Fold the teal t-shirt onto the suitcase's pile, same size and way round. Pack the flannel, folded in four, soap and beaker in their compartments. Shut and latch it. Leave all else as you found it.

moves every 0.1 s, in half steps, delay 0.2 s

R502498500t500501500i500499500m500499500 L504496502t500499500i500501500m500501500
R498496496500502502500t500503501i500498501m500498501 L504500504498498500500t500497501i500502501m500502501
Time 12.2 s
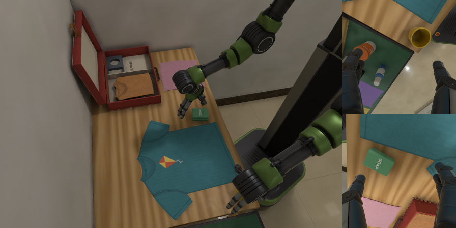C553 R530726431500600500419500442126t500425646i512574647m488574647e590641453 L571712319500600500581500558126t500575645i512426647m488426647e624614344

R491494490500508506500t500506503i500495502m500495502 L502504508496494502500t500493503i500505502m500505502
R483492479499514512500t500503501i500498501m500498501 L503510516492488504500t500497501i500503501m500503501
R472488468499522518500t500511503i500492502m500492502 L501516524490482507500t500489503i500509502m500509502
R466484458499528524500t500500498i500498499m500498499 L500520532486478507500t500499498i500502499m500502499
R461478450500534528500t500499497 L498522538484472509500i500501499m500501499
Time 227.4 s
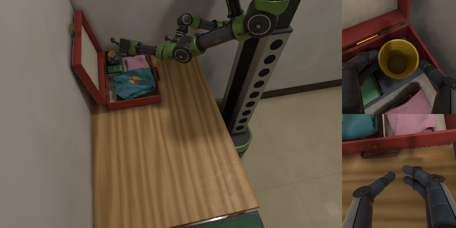C553 R498736536448585489480501598012t500485646i512514647m488514647e608705570 L416742545440576524537500593071t500544645i512456646m488456646e521680484

L543424478502500502500
L548414465502502506500
L551410449505502512500t500499500i500501500
L552412433507504516500
L551416417507504518500m500501500
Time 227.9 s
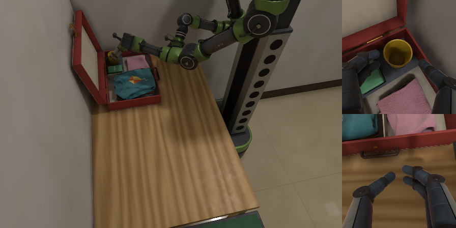C553 R498736536448585489480501598012t500485646i512514647m488514647e608705570 L422730542439575525537500593073t500546645i512456646m488456646e531692479

L549422405509504520500
L542430399507504520500t500497500i500502500m500502500
L536440394507504518500t500493500i500505500m500505500
L528450392507506518500t500497500i500502500m500502500
L522458387507506516500
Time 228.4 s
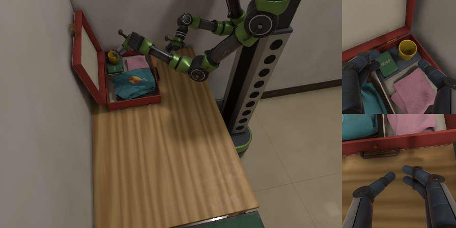C553 R498736536448585489480501598012t500485646i512514647m488514647e607705570 L430716528432567529539500592071t500545645i512457646m488457646e541701471

L517464383507506516500i500501500m500500501
L513466379507506514500
L511468377507506514500t500497500i500502500m500502500
L509472375507506514500t500494500i500504500m500505499
L509474373507506514500t500498501i500501500m500501500
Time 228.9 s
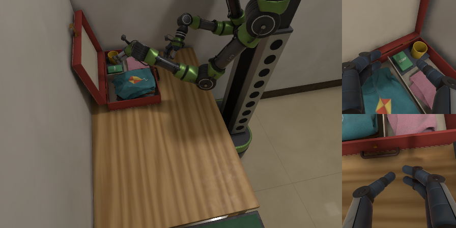C553 R498736536448585489480501598012t500485646i512514647m488514647e607705570 L434707504426557535543500590065t500541645i512460646m488459647e549706460

L507478373507506514500i500501500m500501500
L505480374509506514500t500501500i500501500m500501500
L501482374509506512500
L497482372512504507500t500498500i500502500
L493484368512504505500t500493500i500505500m500504500
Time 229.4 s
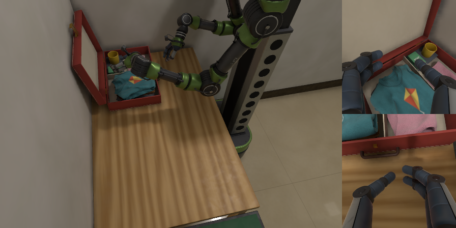C553 R498736536448585489480501598012t500485646i512514647m488514647e607705570 L435703483423550541546499589060t500539646i512462646m488461646e550706453

L486484367514502503500t500498500i500501500m500501500
L480488367516502501500t500493499i500506500m500506500
L471488375516502501500t500501500i500501500m500502500
L462490390516502501500
L449490411512500501500t500502501i500499500
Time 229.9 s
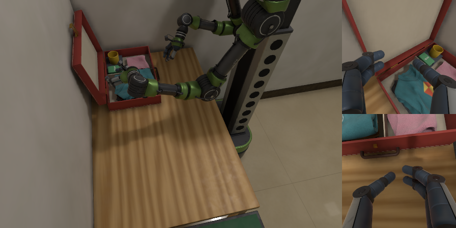C553 R498736536448585489480501598012t500485646i512514647m488514647e607705570 L433700458423543547549494587052t500534645i512465647m488465646e546703442

L436490430i500501500
L431492448i500501500
L434494464
L451496477
L469496490
